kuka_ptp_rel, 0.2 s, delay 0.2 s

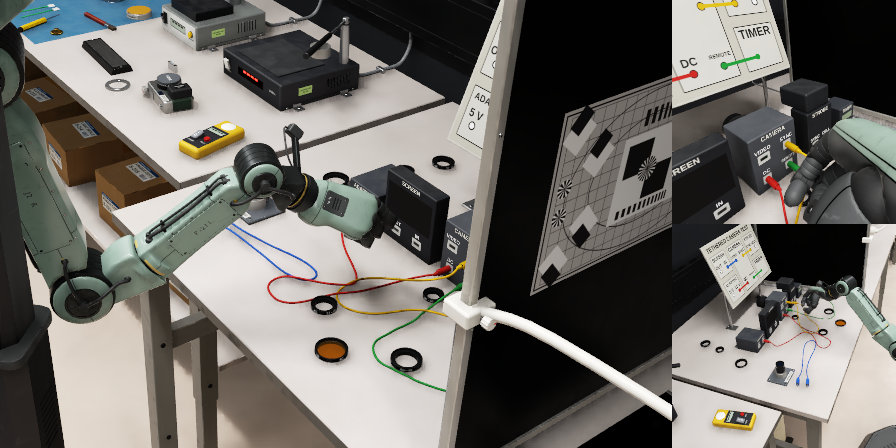R joints 66 9 120 3 -76 51, 369 -514 136, 63 -15 -76, -22 -97 1, 13, tips 22 33 128, 23 79 130, 8 52 90, -13 48 79. Torso joints 715. Base. Camera -1091 -648 1098, 83 10 -55, 15 -99 5

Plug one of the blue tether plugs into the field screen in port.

PTP_REL {A1 0.52, A2 -3.59, A3 3.15, A4 7.98, A5 -0.72, A6 -6.14}
GRIP(13.4)
